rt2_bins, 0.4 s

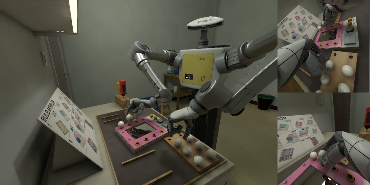R 643 -101 86, 77 -3 -64, 18 -95 26, 15, tips 15 29 134, 16 72 135, 7 49 68, -11 47 60. L 587 182 83, 0 0 -100, -52 85 0, 24, tips 14 -23 134, 16 -80 136, 7 -47 80, -11 -43 72. Base. Camera 1000 444 426, -59 -75 -29, -78 63 -5

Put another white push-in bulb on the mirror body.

0 131 131 126 128 128 128 255 128 123 129 128 132 129 128 128 128 128 128 129 128 128 128 128 128 128 195 128 128 128 128 128 128 128 128 128 128 128 128 128 128 128
